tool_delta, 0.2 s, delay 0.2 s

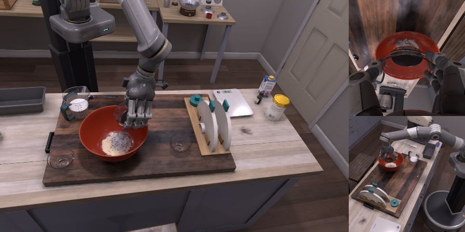R -85 628 609, -25 96 -8, 33 1 -94, 112, tips 0 -70 176, 30 53 178, 0 66 178, -30 62 178. Base. Camera 852, 9 72 69, 99 -12 0

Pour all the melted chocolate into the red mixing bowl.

R501504500499500500485t500521501i500496500m500481500r500485500 B500500500
